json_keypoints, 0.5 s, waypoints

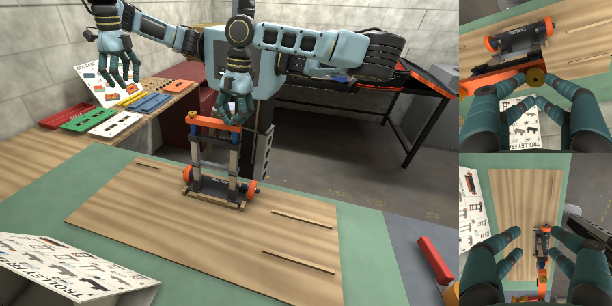R 463 -188 440, -2 0 -100, -97 -22 1, 40, tips 18 -28 131, 19 28 131, -19 28 131, -19 -28 131. L 382 140 366, 12 -1 -99, 7 100 0, 22, tips 19 18 131, 19 -19 131, -19 -7 127, -19 7 127. Base. Camera 876 408 652, -71 -39 -58, -50 86 3
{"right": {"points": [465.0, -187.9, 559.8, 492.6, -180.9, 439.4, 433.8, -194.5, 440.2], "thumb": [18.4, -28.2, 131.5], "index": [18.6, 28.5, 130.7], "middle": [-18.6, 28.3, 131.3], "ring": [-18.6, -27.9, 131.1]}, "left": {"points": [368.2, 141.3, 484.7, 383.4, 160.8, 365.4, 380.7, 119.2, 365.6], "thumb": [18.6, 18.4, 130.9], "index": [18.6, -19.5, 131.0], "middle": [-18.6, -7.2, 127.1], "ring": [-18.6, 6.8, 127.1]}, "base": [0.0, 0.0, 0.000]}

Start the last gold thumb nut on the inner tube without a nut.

{"right": {"points": [465.3, -187.8, 559.7, 492.8, -180.9, 439.3, 434.1, -194.5, 440.2], "thumb": [18.4, -28.1, 131.5], "index": [18.6, 28.2, 130.7], "middle": [-18.6, 28.8, 131.3], "ring": [-18.6, -28.4, 131.0]}, "left": {"points": [367.0, 138.8, 484.0, 386.9, 139.3, 364.9, 369.0, 118.8, 364.9], "thumb": [18.6, 10.4, 128.8], "index": [18.6, -6.5, 127.0], "middle": [-18.6, -7.0, 127.3], "ring": [-18.6, 6.6, 127.3]}, "base": [0.1, 0.0, 0.000]}
